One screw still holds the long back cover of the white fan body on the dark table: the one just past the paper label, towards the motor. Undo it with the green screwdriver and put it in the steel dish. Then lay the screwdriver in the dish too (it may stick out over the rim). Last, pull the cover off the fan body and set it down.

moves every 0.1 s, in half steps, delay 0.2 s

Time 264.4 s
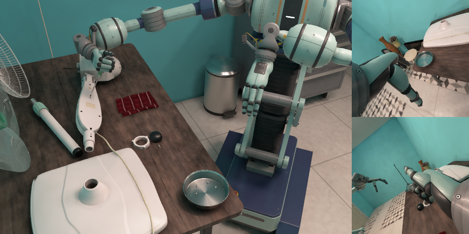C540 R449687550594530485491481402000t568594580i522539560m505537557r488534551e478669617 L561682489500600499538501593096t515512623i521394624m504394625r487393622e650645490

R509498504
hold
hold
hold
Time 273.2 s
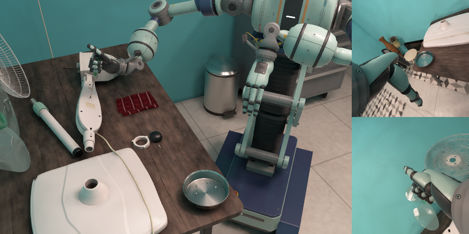C540 R425678534479480404411463527000t568594580i522539560m505538558r488534551e484675645 L562682490500600499538501593096t515512623i521394624m504394625r487393622e650645490

R529514514515444498500
R529512516515444498500
R524510519513452497500
R518508517511464497500
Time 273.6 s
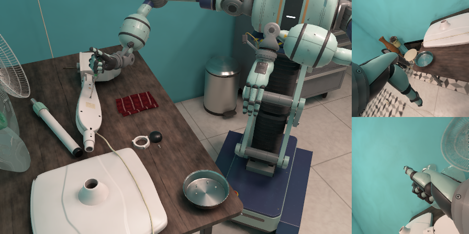C540 R433681534520494402410460484000t568594580i522539560m505538558r488534551e480653643 L562682490500600499538501593096t515512623i521394624m504394625r487393622e650645490

R514506516505478497500
hold
R507504512
hold
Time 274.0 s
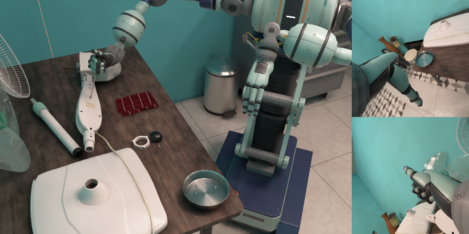C540 R436682535540501408415462462000t568594580i522539560m505538558r488534551e480651643 L562682490500600499538501593096t515512623i521394624m504394625r487393622e650645490

hold
R512506518503484497500
R517506521507472498500
R519508522507468498500
